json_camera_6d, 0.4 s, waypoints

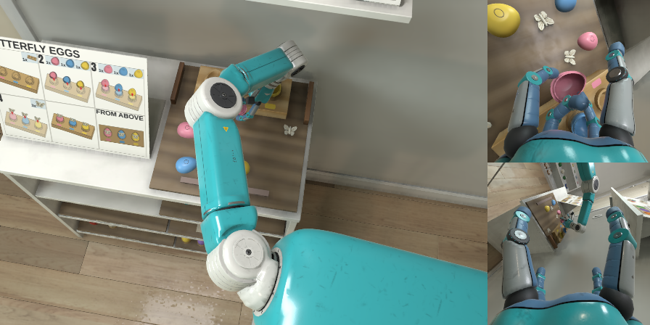R 539 -54 946, -95 -4 32, 4 -100 1, 126, tips 0 -73 123, 72 0 123, 0 72 123, -72 0 123. L -17 -149 1296, -60 47 65, -76 -7 -65, 45, tips 0 76 123, 29 0 125, 0 17 79, -27 0 125. Base. Camera 1221, 1 -40 -92
{"right": {"position": [0.539, -0.054, 0.946], "rotation": [-0.319, -0.028, -0.947, 0.044, -0.999, 0.014], "gripper": 0.126, "thumb": [0.000, -0.073, 0.123], "index": [0.072, 0.000, 0.123], "middle": [0.000, 0.072, 0.123], "ring": [-0.072, 0.000, 0.123]}, "left": {"position": [-0.017, -0.149, 1.296], "rotation": [0.259, 0.880, -0.397, -0.758, -0.069, -0.649], "gripper": 0.045, "thumb": [0.000, 0.076, 0.123], "index": [0.029, 0.000, 0.125], "middle": [0.000, 0.017, 0.079], "ring": [-0.027, 0.000, 0.125]}, "base": [0.000, 0.000, 0.000]}

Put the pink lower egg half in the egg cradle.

{"right": {"position": [0.539, -0.054, 0.945], "rotation": [-0.319, -0.027, -0.947, 0.044, -0.999, 0.013], "gripper": 0.126, "thumb": [0.000, -0.073, 0.123], "index": [0.072, 0.000, 0.123], "middle": [0.000, 0.072, 0.123], "ring": [-0.072, 0.000, 0.123]}, "left": {"position": [-0.040, -0.186, 1.303], "rotation": [-0.256, 0.879, -0.402, -0.756, -0.441, -0.484], "gripper": 0.045, "thumb": [0.000, 0.076, 0.123], "index": [0.019, 0.000, 0.122], "middle": [0.000, 0.017, 0.079], "ring": [-0.017, 0.000, 0.122]}, "base": [0.000, 0.000, 0.000]}
